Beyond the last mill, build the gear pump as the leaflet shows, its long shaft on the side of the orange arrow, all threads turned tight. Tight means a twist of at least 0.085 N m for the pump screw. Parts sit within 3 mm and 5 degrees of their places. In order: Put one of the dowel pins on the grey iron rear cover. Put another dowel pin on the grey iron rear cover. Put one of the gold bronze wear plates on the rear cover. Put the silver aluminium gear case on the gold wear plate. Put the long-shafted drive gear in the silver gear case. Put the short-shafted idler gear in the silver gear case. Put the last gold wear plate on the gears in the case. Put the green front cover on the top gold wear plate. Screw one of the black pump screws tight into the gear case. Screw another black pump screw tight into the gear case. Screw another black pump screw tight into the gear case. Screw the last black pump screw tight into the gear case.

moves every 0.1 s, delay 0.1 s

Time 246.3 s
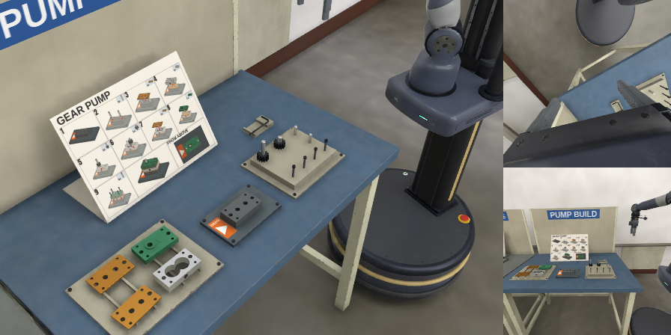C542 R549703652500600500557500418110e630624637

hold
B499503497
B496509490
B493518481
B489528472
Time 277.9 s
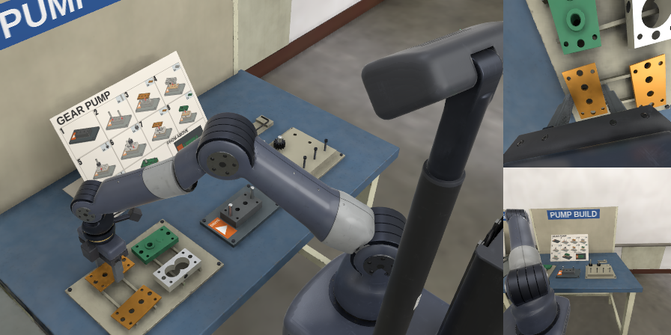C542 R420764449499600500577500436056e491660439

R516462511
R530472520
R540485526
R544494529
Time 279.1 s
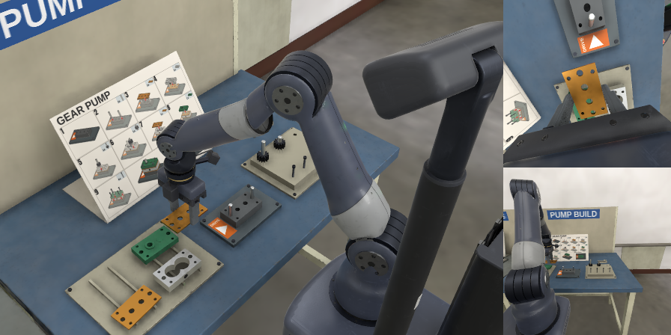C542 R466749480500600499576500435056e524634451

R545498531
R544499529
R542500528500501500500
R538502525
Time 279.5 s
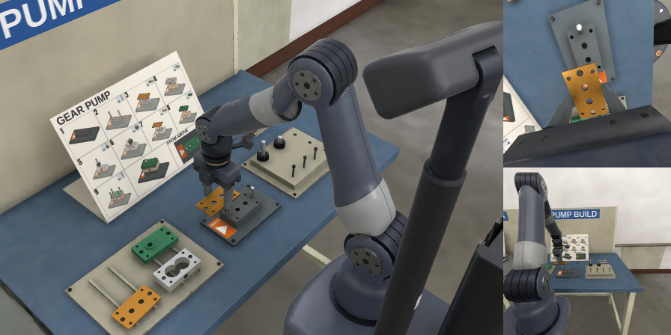C542 R485749493499600499576500435056e533632455

R528506518
R515510510
R506507504
hold
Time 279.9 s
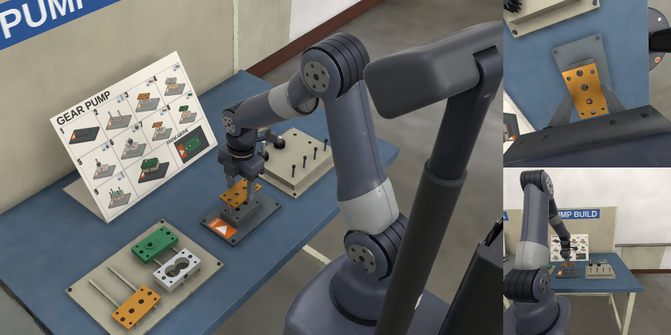C542 R495751500499600499575500434056e536632458

hold
hold
hold
R500499499
R500500499
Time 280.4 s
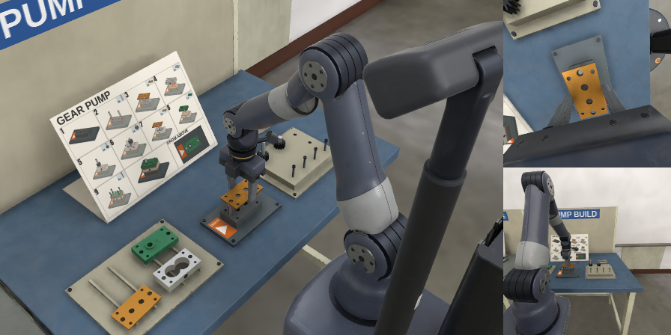C542 R495752500499600500575500434056e535632459

hold
R500499500
hold
hold
R501503499
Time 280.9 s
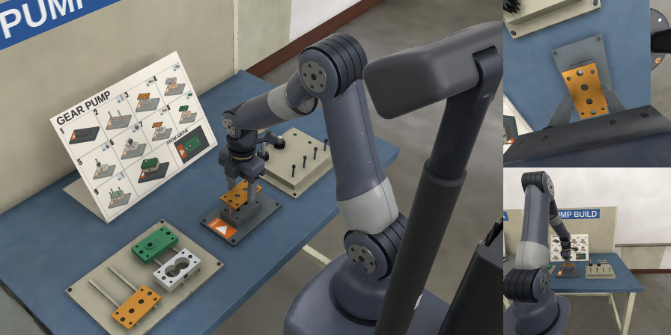C542 R495752500499600500575500434056e535632459

R501507499
R500510500
R500513500
R501515500
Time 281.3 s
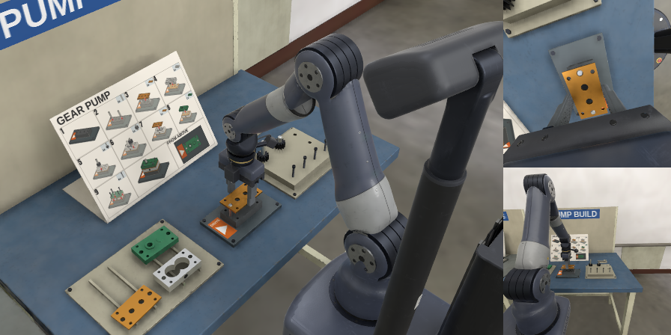C542 R495756500500600500575500434056e534633460

R501517500
R501514500
R501509499
R501504499
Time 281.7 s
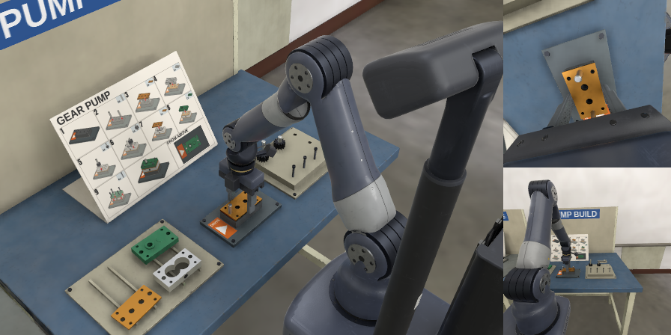C542 R495763500500600500575500434056e530636464

hold
hold
hold
R501501500500500500510
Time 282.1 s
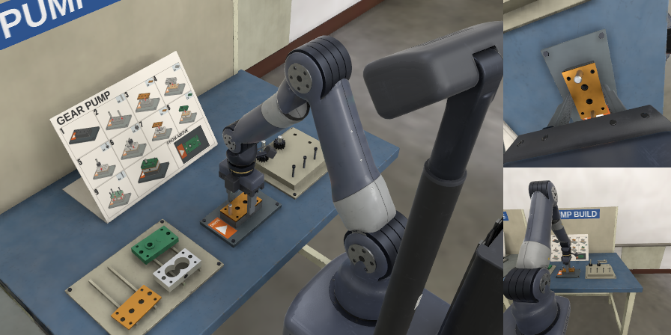C542 R495763500500600500575500434056e530637464

R501501500500500500509
hold
hold
R500495499
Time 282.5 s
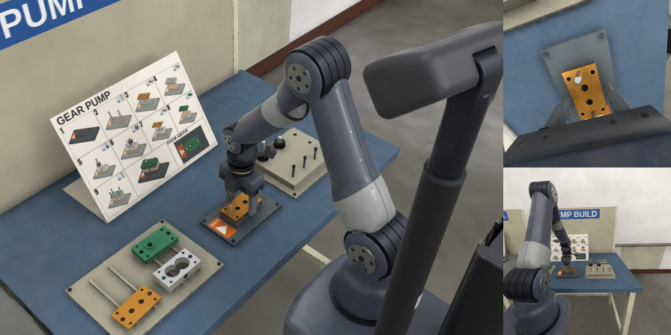C542 R495764500500600500575500434065e530637465

R500487500
R500478500
R500471499
R494471491
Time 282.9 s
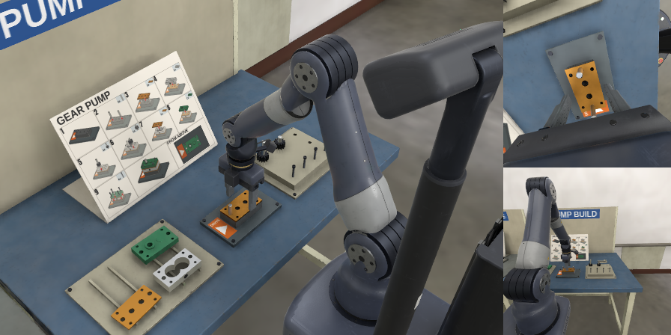C542 R495755500500600500575500434065e534633460

R484479477
R476489466500500500508
R473496461
R471499460
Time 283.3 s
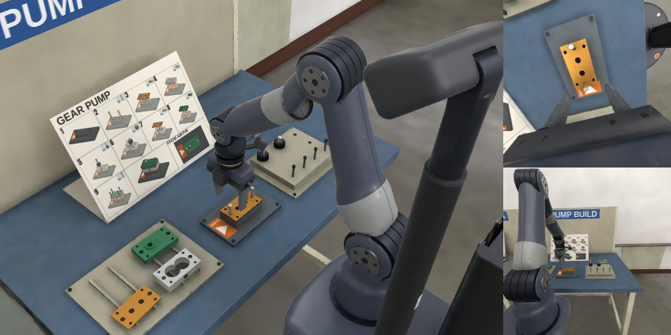C542 R486749487500600500575500434073e533631452

R471500460
R471500460
R471499459
R471500459
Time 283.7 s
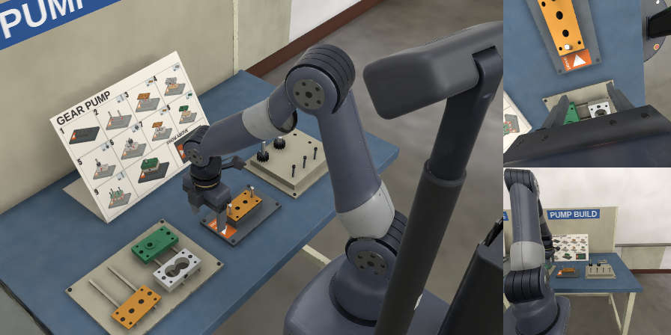C542 R473749470500600500575500434073e527631445

R471500460
R473504463
R477510468
R485515478
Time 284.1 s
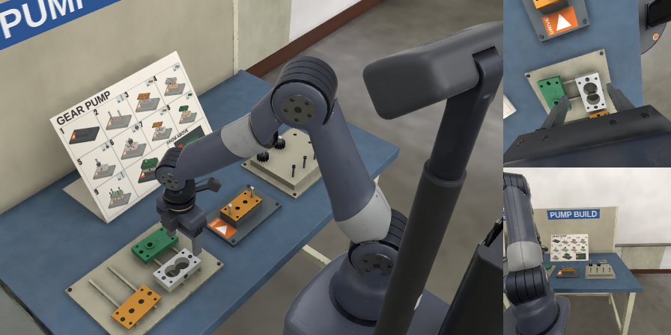C542 R462751455500600500575500434073e522633440

R493516489
R498513497
hold
hold
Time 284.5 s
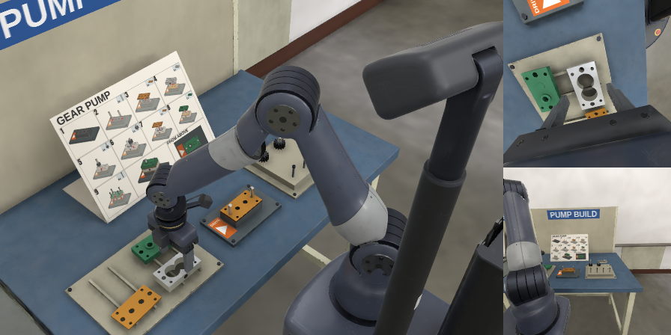C542 R458757451500600500575500434073e515637439

hold
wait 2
R502499501
hold
hold
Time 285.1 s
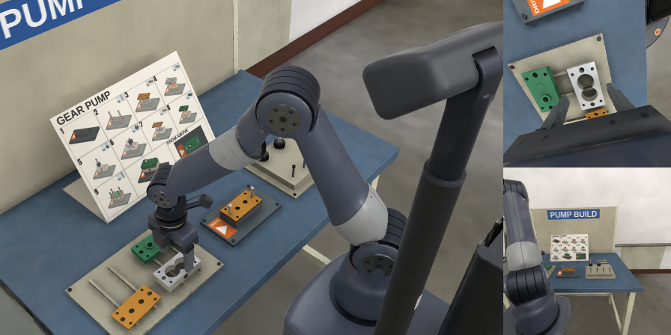C542 R459757451500600500575500434073e515637439

hold
R501507499
R500515499
R500519499
R500519499
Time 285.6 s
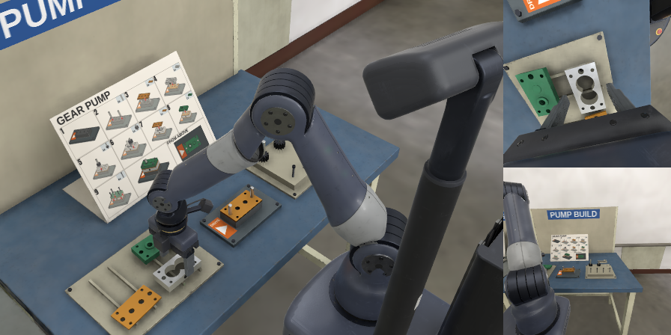C542 R458762451500600500575500434073e512639440

R501515500
R501509500
hold
R501501500
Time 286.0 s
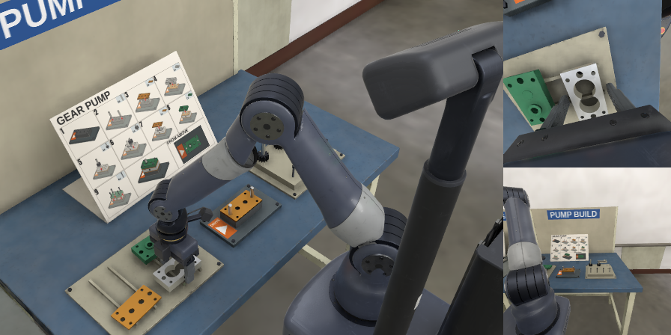C542 R458767450500600500575500434073e509642440

R501499501500500500460
R501499501500500500460
R501499500500500500460
R501500500500500500460
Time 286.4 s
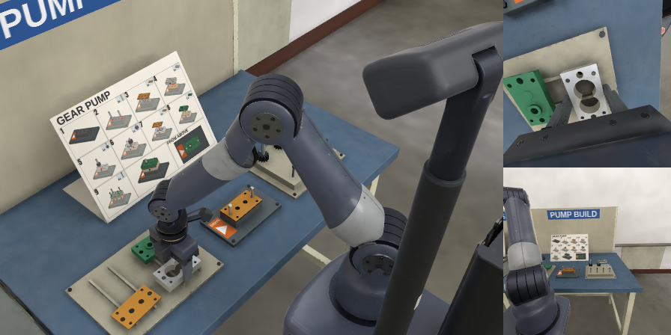C542 R458767451500600500575500434056e509642440

R501500500500500500490
R501500500500500500490
R501500500500500500490
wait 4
R501492500
R501483500
R501471500
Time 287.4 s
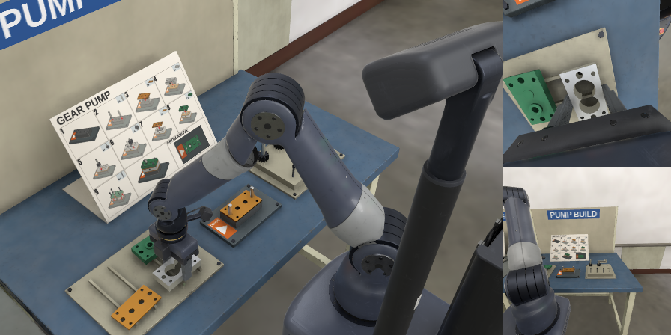C542 R458764450500600500575500434056e511640440

R503463502
R509463512
R517469523
R524482533
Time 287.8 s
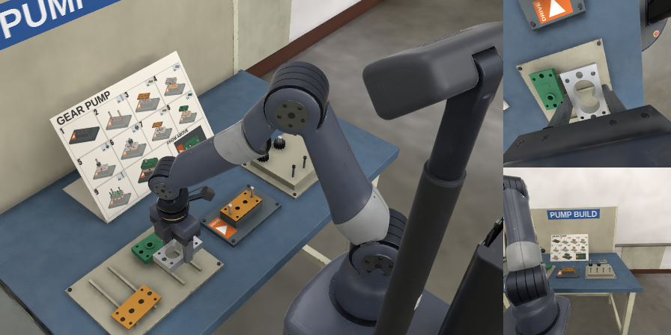C542 R461751454500600500575500434056e519635439

R529493538
R530499540
R531499541
R531499541
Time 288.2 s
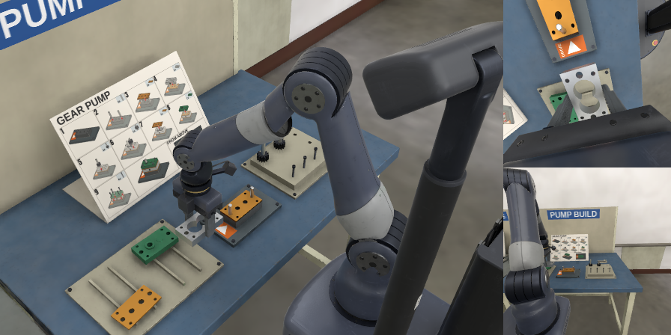C542 R473748470500600499575500434056e527631444

R530499541
R530499541
R530499540
R529501538
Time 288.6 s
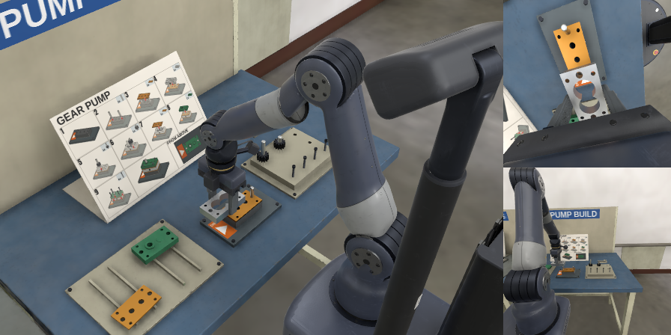C542 R487748490500600499575500434056e535630452

R525504533
R517508523
R510510512
R504506504
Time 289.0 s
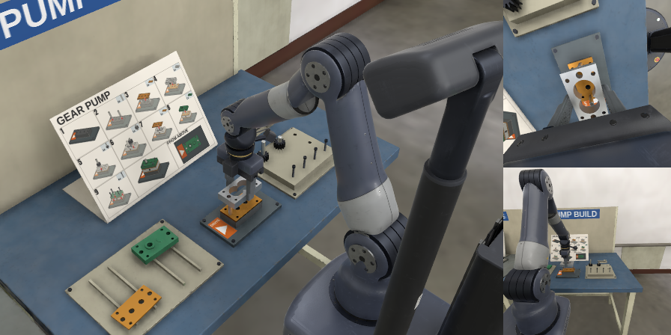C542 R495750500500600500575500434056e536631457

hold
R500499500
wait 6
R501503499
R501506499
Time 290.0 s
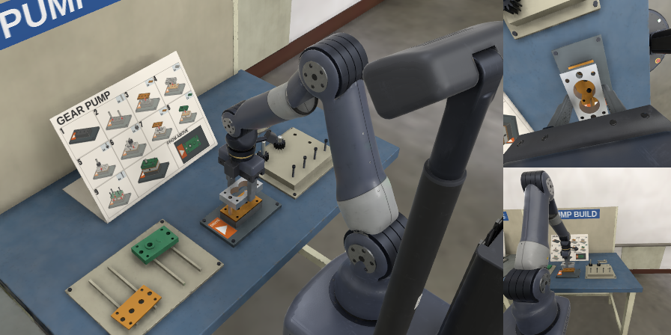C542 R495752500500600500575500434056e535632459

R500509499
R500511500
R501514500
R501515500
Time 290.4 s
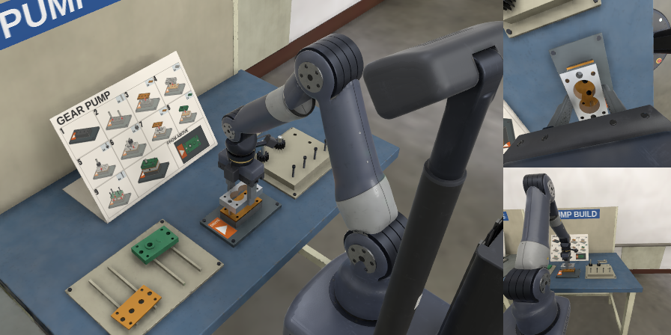C542 R495756500500600500575500434056e533634461

R501512500
R501508499
R501503499
hold
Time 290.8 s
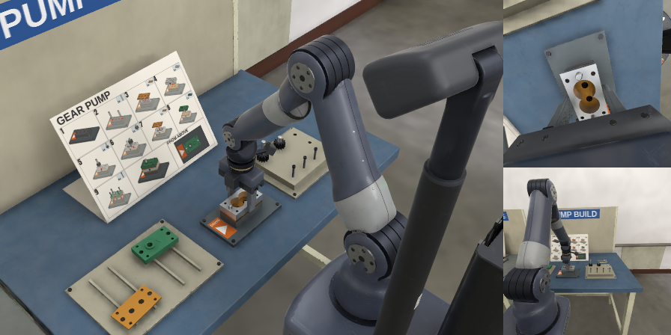C542 R495761500500600500575500434056e531636463

hold
hold
R501501500500500500510
R501501500500500500509
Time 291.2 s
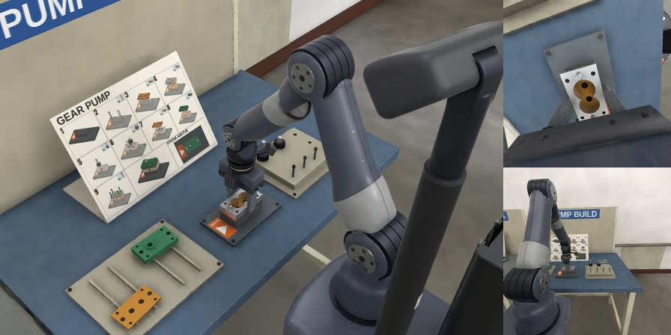C542 R495761500500600500575500434057e531636463

hold
hold
R500495500
R500487500
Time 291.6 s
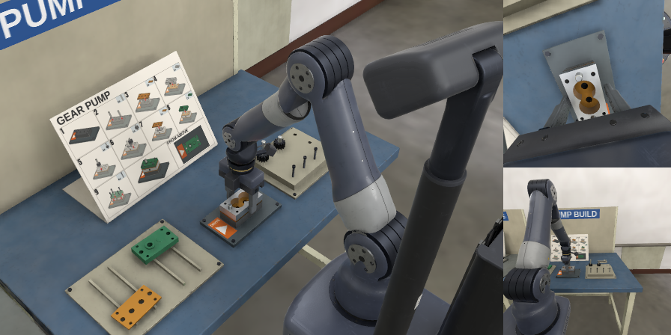C542 R495761500500600500575500434065e531636463

R501477499
R501468500
R502464506
R505463517
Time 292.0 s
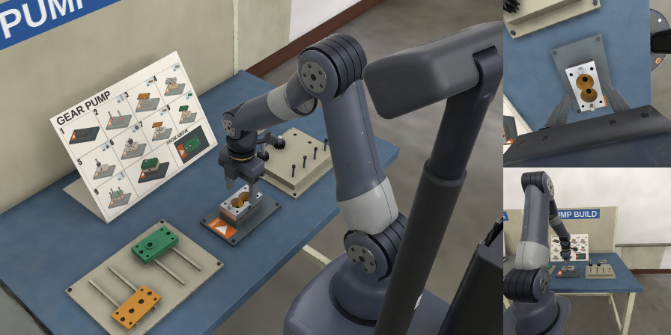C542 R495750500500600500575500434065e535632459

R509472530499501500461
R513487541499502500500
R515498547500502500500
R515500549
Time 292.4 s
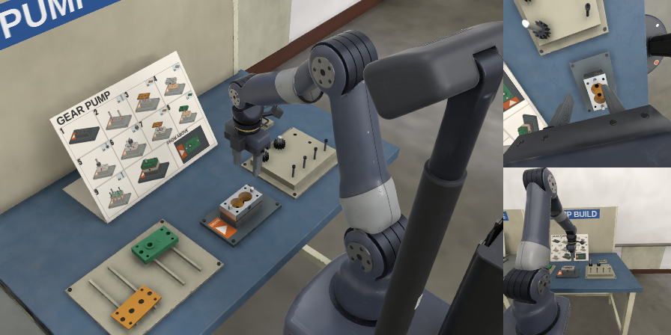C542 R500741517499600499574500432046e540632463

R515500548500501500500
R515500549500502500500
R515501548
R514502544501501500500
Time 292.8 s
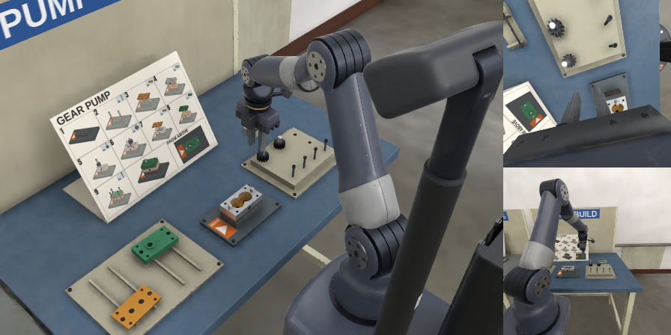C542 R506741538499600499572500431026e540639475

R511506535
R507510521501501500500
R503509509
hold
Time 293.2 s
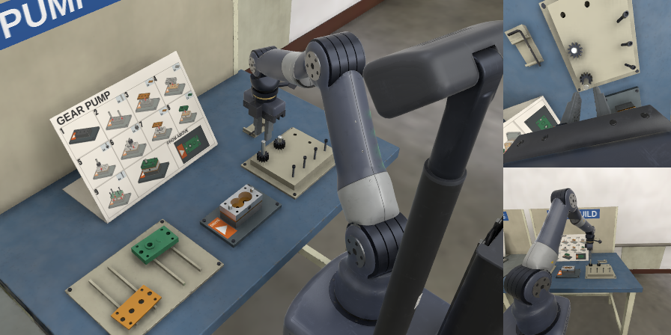C542 R510744549499600499572500430026e540644482

hold
hold
hold
R501507499
R501515499
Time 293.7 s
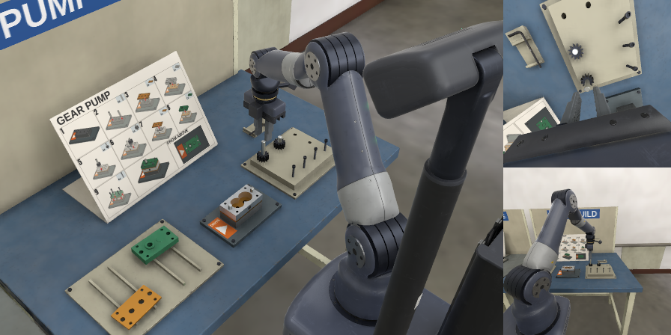C542 R510746549499600500572500430026e540644483

R501519499
R501519499
R501516499
R500510499
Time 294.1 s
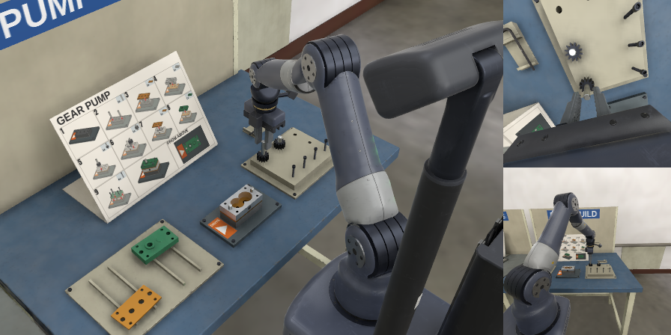C542 R510754549499600500572500430026e539648486

hold
hold
R501500500500500500474
hold
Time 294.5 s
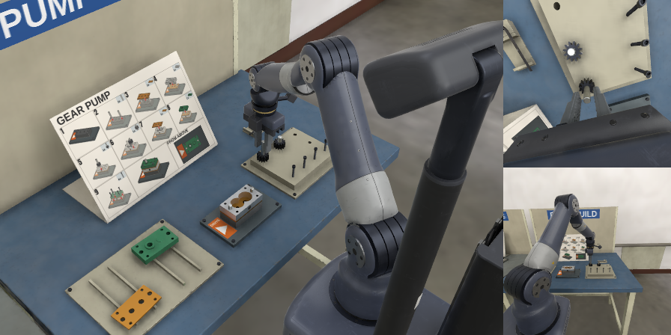C542 R510755549499600500572500430021e538648486

hold
hold
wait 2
R500491499
R500483499
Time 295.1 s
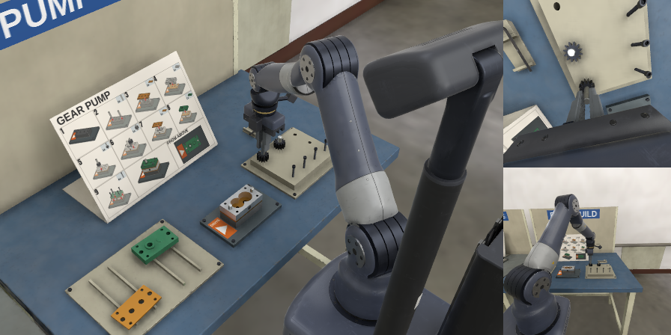C542 R510755549500600500572500430011e538648486

R501476499
R500472497
R496469486
R491470473
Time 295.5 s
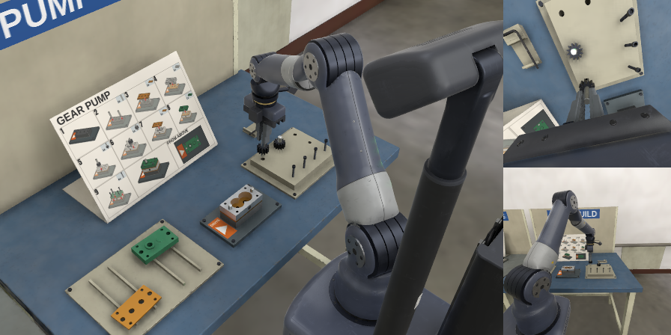C542 R509745548499600500572500430011e540642481

R488481460
R486493453
R484498449
R484499449
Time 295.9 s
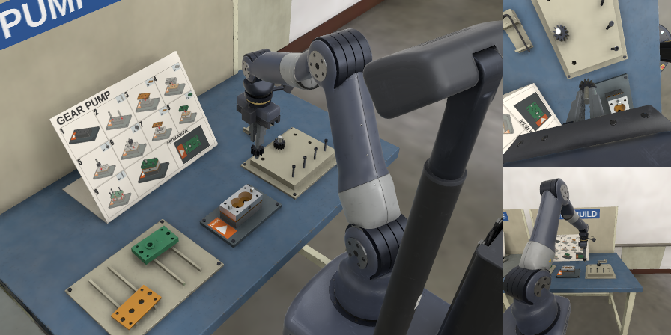C542 R504739533500600500572500430011e540636471

R484499449
R484499449
R485500451
R487502457
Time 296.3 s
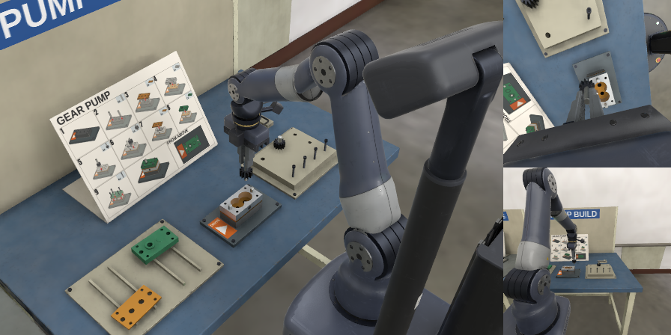C542 R497739511500600500572500430011e540630458

R490507470
R495511484
R499508494
hold
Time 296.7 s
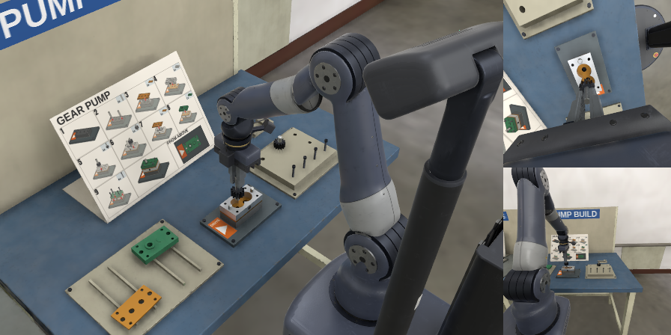C542 R492742497500600500572500430011e539629453

hold
hold
R501506501
R501512501
R501513500
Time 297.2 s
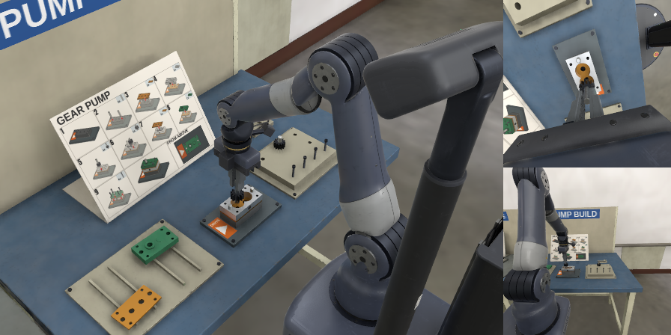C542 R493744497499600500572500430011e538629454

R500510500
R501510500
R501510500
R501509500
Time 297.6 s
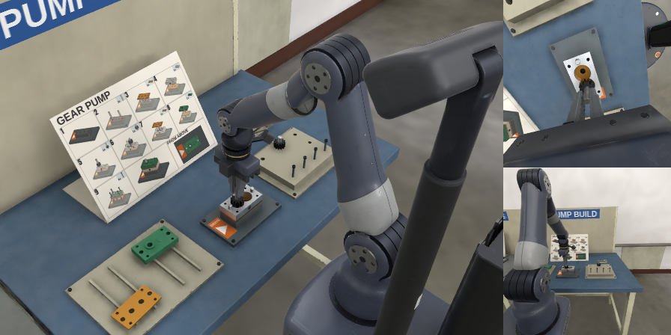C542 R493750497499600500572500430011e535631457

R501508499
R501505499
hold
R500500500
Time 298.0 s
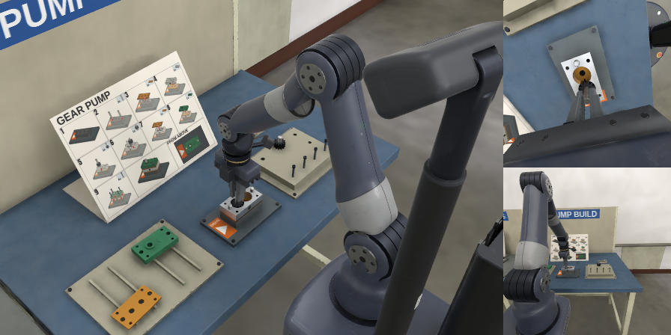C542 R493752497499600500572500430011e534632458

hold
R500500500500500500511
hold
hold
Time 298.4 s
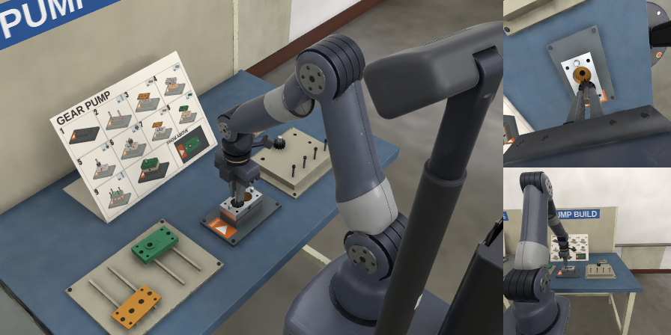C542 R493752497500600500572500430012e534632458

R501500500
R501498500
R501491500
R501483501
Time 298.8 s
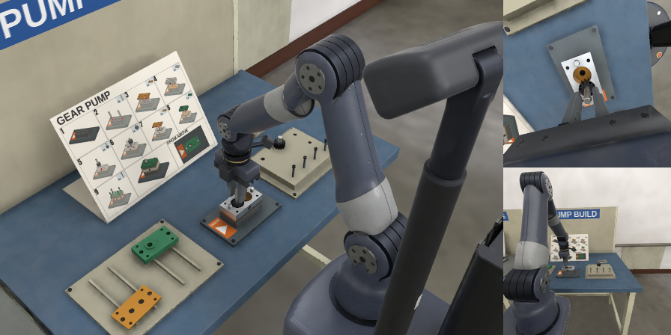C542 R492752497500600500572500430022e534632458

R504476506
R508473515500500500504
R513481528
R518492540
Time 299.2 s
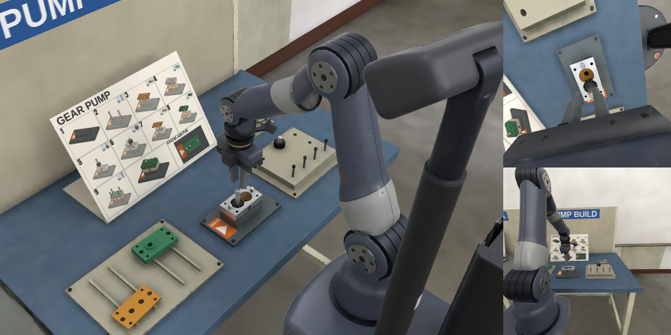C542 R496741504499600500572500430026e540630456

R521499546
R522500546
R522500546
R521500546
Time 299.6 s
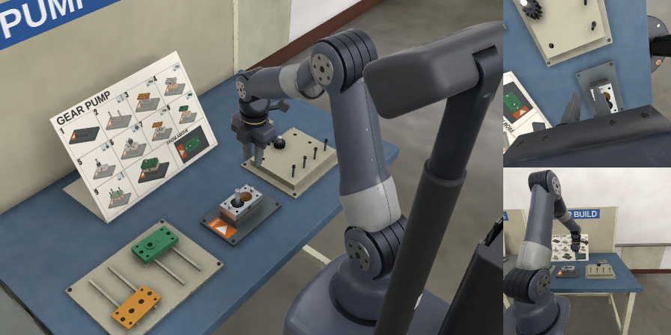C542 R503741521499600499572500430026e541632463

R521500546
R521500546
R521500546
R521500545
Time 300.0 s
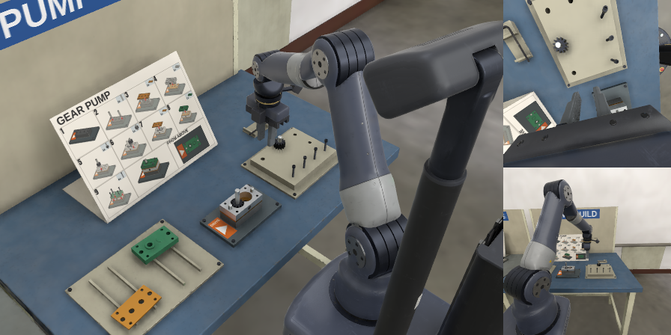C542 R513741544499600499572500430026e543640478

R521502544
R519505541
R514515530
R508523516
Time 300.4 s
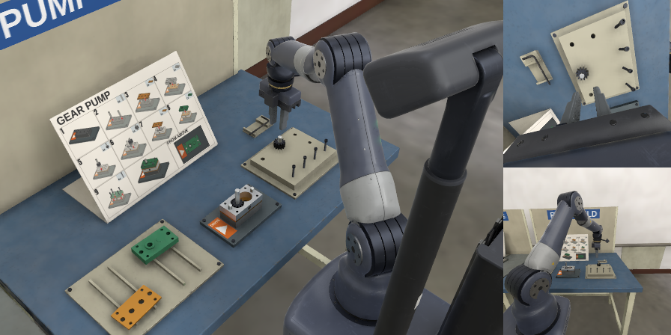C542 R521743560499600499572500430026e545646487

R503524506
R501518501
R501509499
R501502499
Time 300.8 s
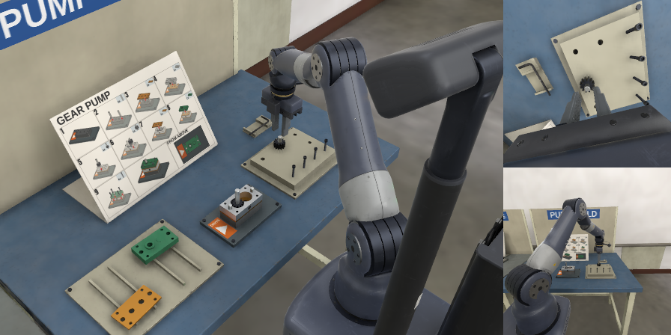C542 R522752563500600500572500430026e544652493

hold
R500500499
hold
R500504499
R500509500
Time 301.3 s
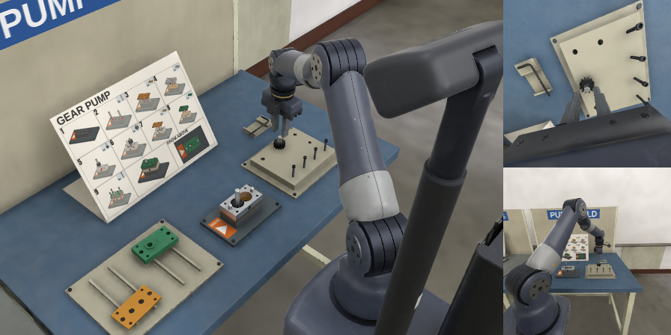C542 R522753563500600500572500430026e544652493

R501513500
R501513499
R501510499
R500506499
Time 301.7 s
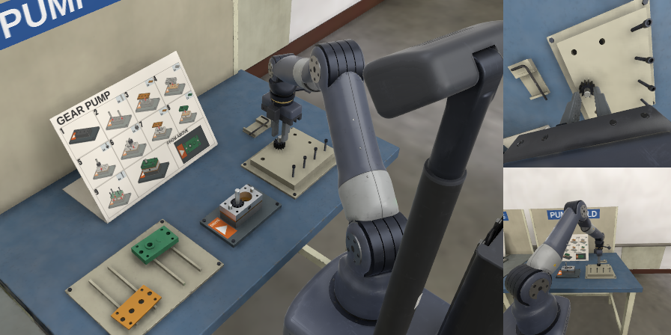C542 R522758563500600500572500430026e544655495

hold
hold
R500499500500500500474
hold
